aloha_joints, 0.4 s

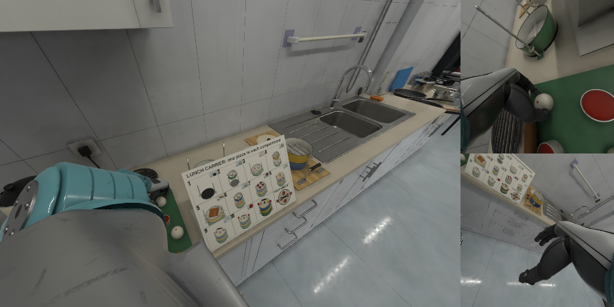R joints 90 76 -74 93 113 -73 -40, 463 -384 324, 0 0 -100, 57 82 0, 78, tips 15 0 124, 24 93 126, 6 93 126. L joints -45 19 50 117 41 -59 -7, 147 562 34, -18 8 -98, -90 -41 13, 21, tips 16 -21 124, 16 -71 125, 7 -44 68. Torso joints 375. Base. Head 49 40. Camera 102 64 628, 50 58 -64, 75 -66 0
[-0.780, 0.335, 0.866, 2.034, 0.714, -1.025, -0.131, 0.22, 0.016, -0.021, 0.124, 0.016, -0.071, 0.125, 0.007, -0.044, 0.068, 1.578, 1.334, -1.295, 1.620, 1.971, -1.274, -0.698, 0.81, 0.015, 0.000, 0.124, 0.024, 0.093, 0.126, 0.006, 0.093, 0.126, 0.375, 0.000, 0.000, 0.000, 0.851, 0.699]

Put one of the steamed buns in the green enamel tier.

[-0.834, 0.381, 0.983, 2.170, 0.785, -1.164, -0.052, 0.06, 0.016, -0.025, 0.123, 0.016, -0.066, 0.124, 0.007, -0.044, 0.067, 1.578, 1.334, -1.296, 1.620, 1.971, -1.274, -0.698, 0.81, 0.015, 0.000, 0.125, 0.024, 0.093, 0.126, 0.006, 0.094, 0.126, 0.375, 0.000, 0.000, 0.000, 0.850, 0.699]
